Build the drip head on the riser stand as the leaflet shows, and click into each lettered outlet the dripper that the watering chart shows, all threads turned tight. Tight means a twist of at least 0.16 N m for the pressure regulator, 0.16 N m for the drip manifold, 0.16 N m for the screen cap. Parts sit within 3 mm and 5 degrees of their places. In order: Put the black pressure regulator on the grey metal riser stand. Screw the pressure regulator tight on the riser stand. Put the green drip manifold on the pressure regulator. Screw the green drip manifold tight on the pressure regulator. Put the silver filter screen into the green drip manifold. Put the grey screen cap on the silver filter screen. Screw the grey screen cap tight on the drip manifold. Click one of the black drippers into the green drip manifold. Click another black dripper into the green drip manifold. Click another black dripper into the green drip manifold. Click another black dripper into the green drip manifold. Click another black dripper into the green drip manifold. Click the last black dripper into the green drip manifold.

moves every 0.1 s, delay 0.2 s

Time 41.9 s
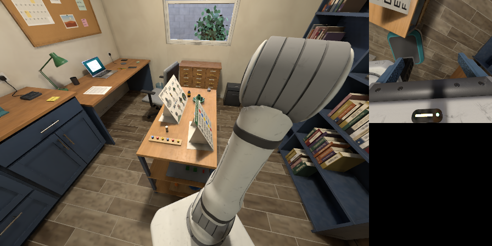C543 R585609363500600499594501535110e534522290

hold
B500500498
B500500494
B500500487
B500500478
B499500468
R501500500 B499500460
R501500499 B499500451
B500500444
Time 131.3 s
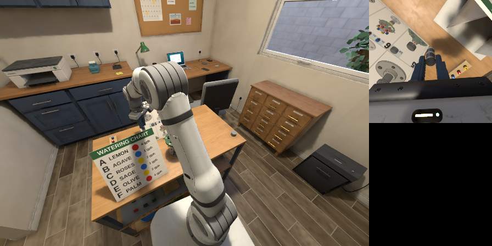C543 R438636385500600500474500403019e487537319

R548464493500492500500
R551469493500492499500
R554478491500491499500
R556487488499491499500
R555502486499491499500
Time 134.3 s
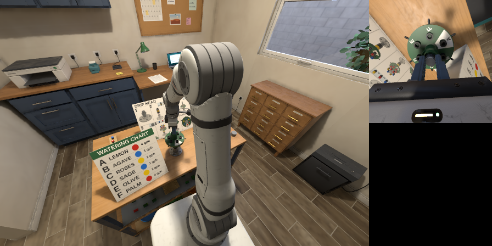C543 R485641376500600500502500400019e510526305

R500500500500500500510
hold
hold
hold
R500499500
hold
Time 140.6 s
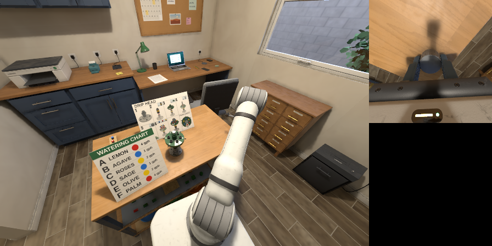C543 R596684412500600500543500590040e561567348

R450469484499475500500
R451469484499475500500
R451469485499474501500
R450468485500474501500
R451467484500474500500
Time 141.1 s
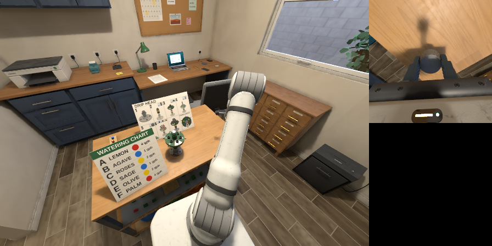C543 R573668406501600500506500600040e547549340

R451467484500473500500
R452467484499473500500
R453467483499473501500
R453466483499473501500
R452466482500472501500
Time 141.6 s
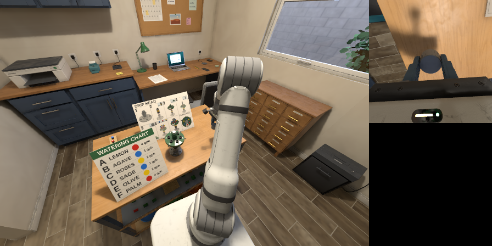C543 R549652398501600500460500592040e533535326

R452466482500472500500
R452468482500472500500
R451469481499471500500
R450472481499471501500
R448477480499471501500
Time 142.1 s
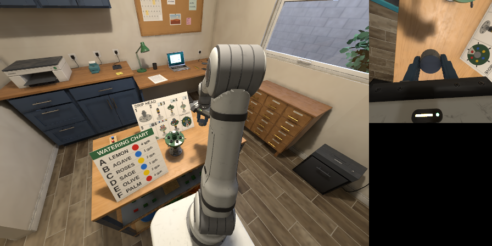C543 R525635389501600501422500562040e522527310

R446486480500472501500
R445495480500473500500
R447509482500474500500
R452521485499476501500
R468528492499482501500
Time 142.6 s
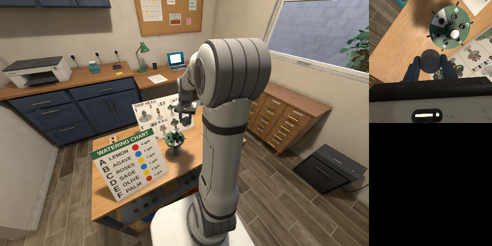C543 R498625380500600500401500517040e516523299

R484528497500489501500
R496518499
R499507500
R500500500500500500500
hold
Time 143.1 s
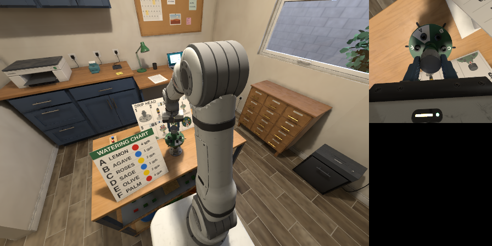C543 R484637375500600500401500490040e511525303

hold
R500501500
R500503500
R500505500
R500506500
R500506500
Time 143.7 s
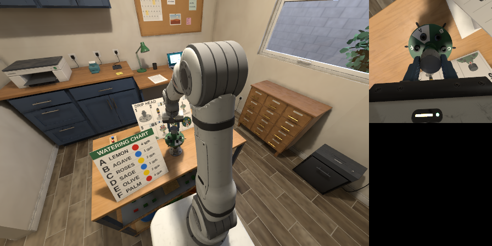C543 R484637375500600500401500490040e510525304

R500506500
R501506500
R501505500
R500505500
R500505500
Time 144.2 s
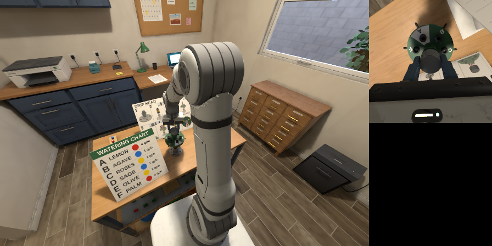C543 R485640375500600500401500490040e510525305

R500504500
R500500500
hold
hold
hold
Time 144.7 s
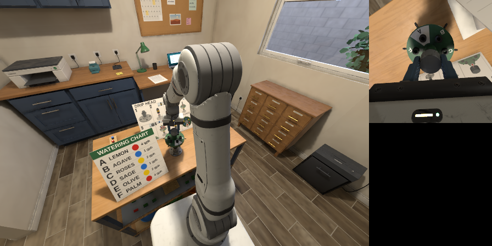C543 R484641376500600500401500490040e510526306

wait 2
R500500500500505500500
R500500500500512500500
R500500500500522500500
R500500500500532500500
R500500500500543500500
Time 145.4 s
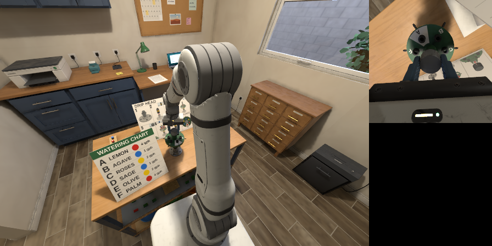C543 R484641375500600500400500500040e510526306

R500500500500552500500
R500500500500556500500
R501500500500557500500
R501500500500558500500
R501500500500558500500
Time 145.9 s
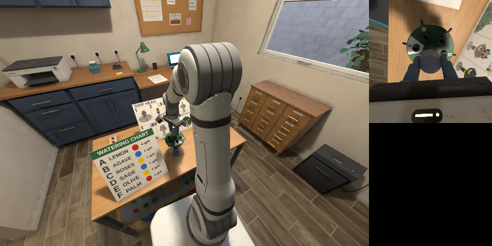C543 R484641376500600500432500574040e510526306

R501500500500557500500
R501501500500557500500
R501501499500558501500
R501501499500558501500
R501501499500557500500
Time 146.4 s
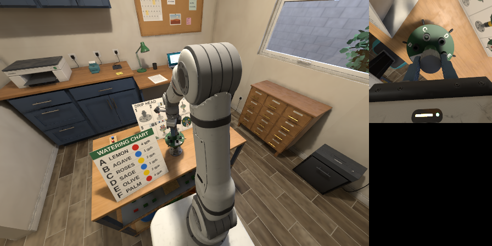C543 R484642376500600500526500597040e510526306

R501500499500557500500
R501500499500558500500
R500500499500558501500
R500500499500558501500
R500500499500557501500
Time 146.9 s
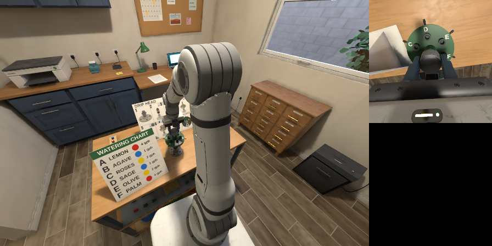C543 R485642376500600500596500530040e510526306

R500500499500557501500
R500500499500557501500
R500501499500558501500
R500501499500558501500
R500501499500558501500
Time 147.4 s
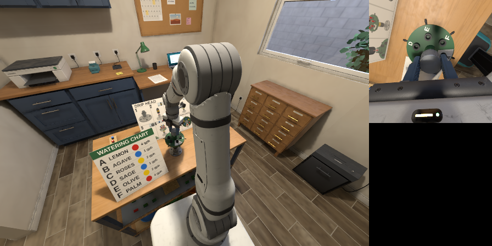C543 R485642376501600500577499436040e509526306

R500501499501557501500
R500501499501557501500
R500501500501558501500
R500500500501558501500
R500500500501556500500
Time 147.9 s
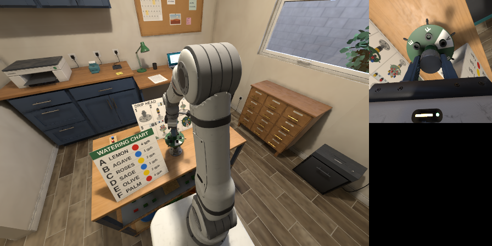C543 R485642375500600499487499401040e509526306

R500500500501549500500
R500500500501539500500
R500500500501523500500
hold
hold
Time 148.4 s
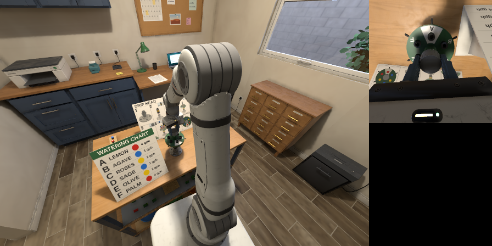C543 R485642375500600500418500443040e510526306

hold
R500500500500495500510
R500500500500488500508
R500500500501478500500
R500500500501468500500
R500500500500458500500
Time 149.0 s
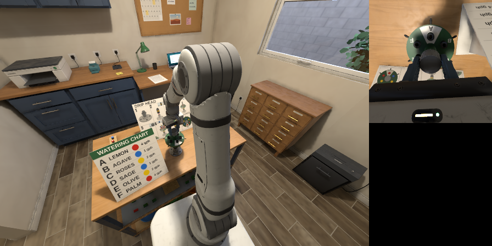C543 R484642375500600499420500440046e510526306

R500500500500450499500
R500500500500447499500
R500500500500446500500
R500500500500445500500
R500500500500445500500
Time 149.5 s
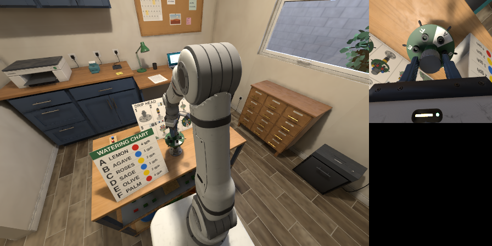C543 R484642375500600500481500402048e509526306

R500499499500446500500
R500499500500446500500
R501500500500445500500
R500500500500445499500
R500500500500446499500
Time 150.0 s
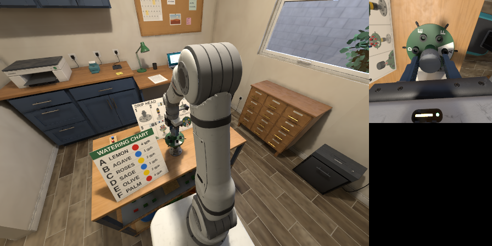C543 R484642375500600500569500428048e510526306

R500500500500446500500
R500500500500446500500
R500500500500445500500
R500500500500445500500
R500500500500446500500
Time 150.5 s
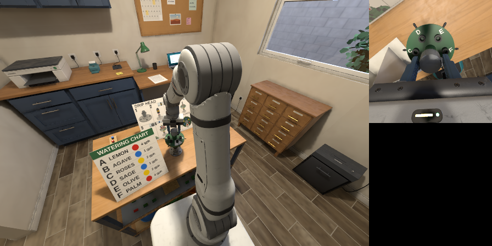C543 R485642375500600500599500514048e509526306

R500500500501446499500
R500499500501445499500
R500499500500445500500
R500500500500446500500
R500500500500446500500
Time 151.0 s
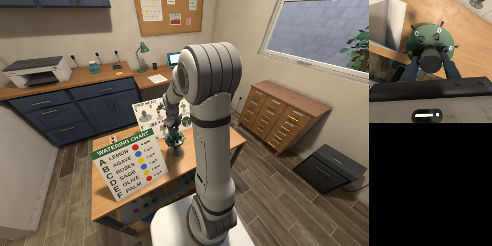C543 R484642376500600500545500589048e510526306

R500500499500447499500
R501500500500453499500
R500500500500462500500
R500500500500477500500
hold
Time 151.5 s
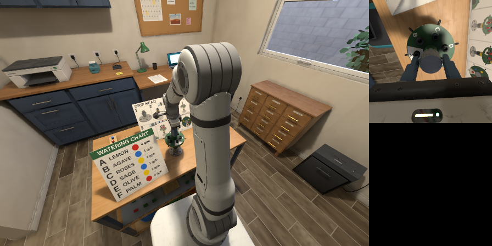C543 R485642375500600500457500590048e509526306

hold
hold
R500499500500506500487
R500499500500512500500
R500500500500522501500
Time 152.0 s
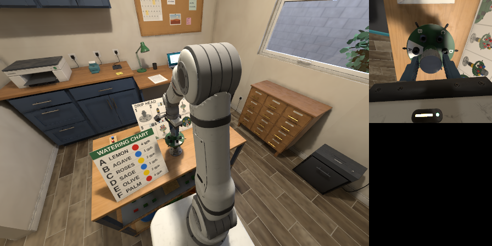C543 R485642375500600500440500580048e509526306

R500500500500532501500
R500500500500543500500
R500500500500550500494
R501500500500553500500
R501500500500554500500
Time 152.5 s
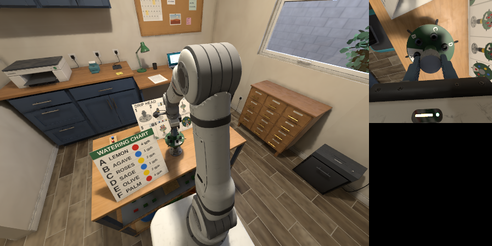C543 R484642376500600499480501598040e509526306

R500500499500555500500
R500500499500555500500
R500500499500554500500
R501500499500554500500
R500500499500555500500
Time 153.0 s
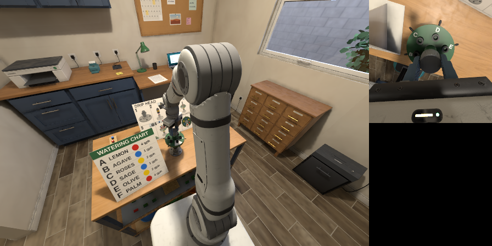C543 R484642375500600500568500574039e509526306

R500500499500555500500
R500500499500555500500
R500500499500554501500
R500500499500554501500
R500500499500555500500
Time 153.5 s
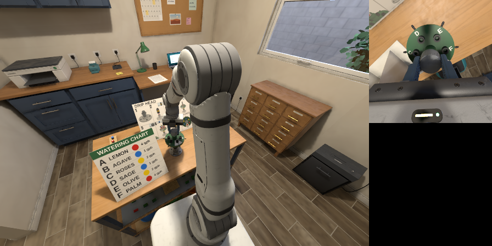C543 R484642376500600500599500488039e509526306

R500500499500555500500
R500500499500555501500
R500500499500555501500
R500500500500554501500
R500500500500554500500
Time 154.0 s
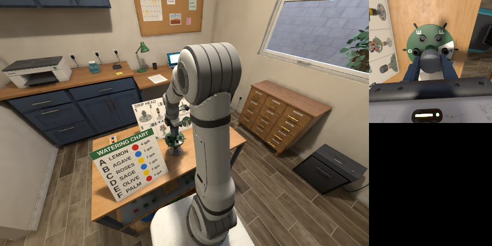C543 R485642375500600500548500412039e509526306

R500500500500555500500
R500500499500555500500
R500500500501553501500
R500500500500547500500
R500500500500538500500
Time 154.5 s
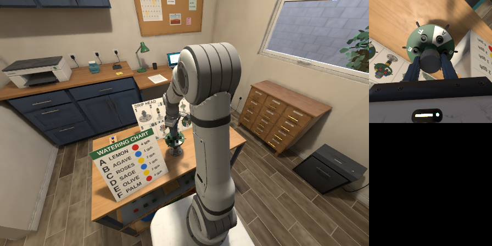C543 R485642376500600500456500410039e509526306

R500500500500523500500
hold
hold
hold
R500500500500495500510
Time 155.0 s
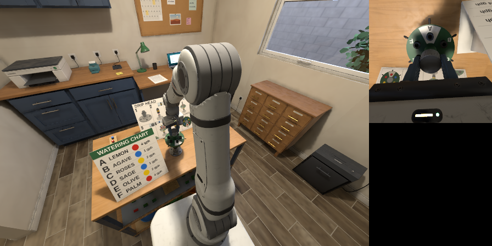C543 R484642376500600500416500446039e509526306

R500500500500488500508
R500500500500477500500
R500500500500468500500
R500500499500458500500
R500500500500451500500
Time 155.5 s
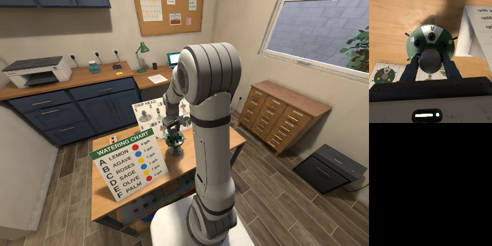C543 R484642376500600500425500433047e509526306

R500500500501446500500
R500500500501445500500
R500500499500445500500
R500499500500446499500
R500500500500446499500
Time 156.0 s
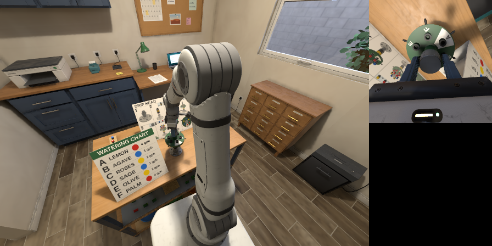C543 R484642375500600500500500400047e510526306

R500500500500446500500
R500500500500445500500
R501500500500445500500
R500500500500445499500
R500500500500446499500
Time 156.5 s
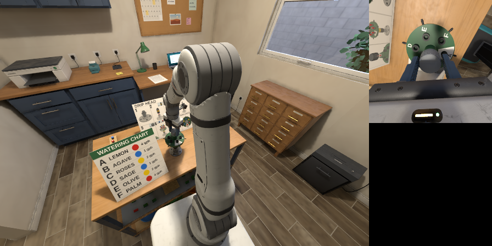C543 R484642375500600500582500442047e509526306

R500499500500446500500
R500499500500446500500
R500500500500445500500
R500500500500445499500
R500500500500445499500
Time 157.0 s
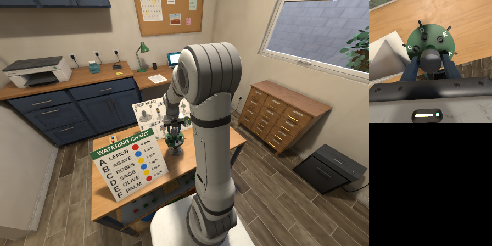C543 R484642375500600500594500533047e509526306

R500500500500446500500
R500500500500446500500
R500500500500446500500
R500499500501445500500
R500499499501446500500
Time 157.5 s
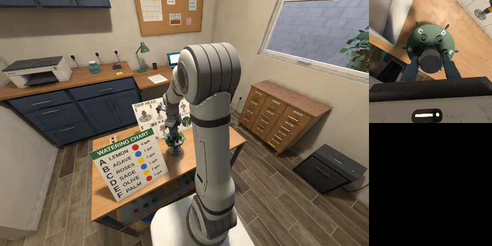C543 R484642376500600500528500596047e509526307

R501500500500453500500
R500500500500462499500
R500500500500477500500
hold
R501500500500499500500
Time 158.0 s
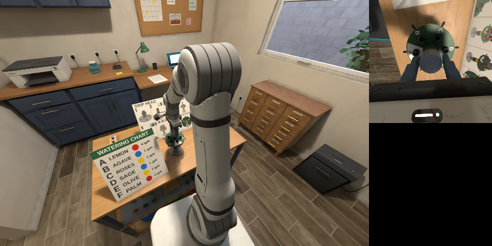C543 R485642376500600500446500584047e509526306

hold
hold
R500500500500506500487
R500500500500513500500
R500500500500523500500
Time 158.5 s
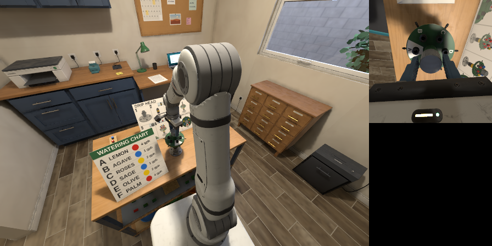C543 R485642376500600500439500579047e509526306

R500500499500531500500
R500500499500542500500
R500500499500550501494
R500500499500554501500
R500500500500554501500
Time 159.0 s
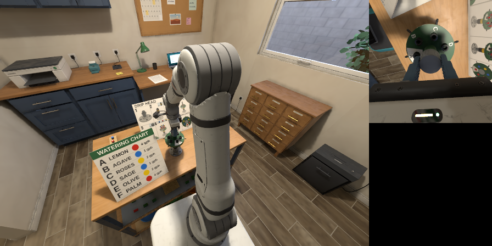C543 R485642376500600500479500598040e509526306

R500500500500554500500
R500500500500555500500
R500500500500555501500
R500500500500555501500
R500500500500554501500
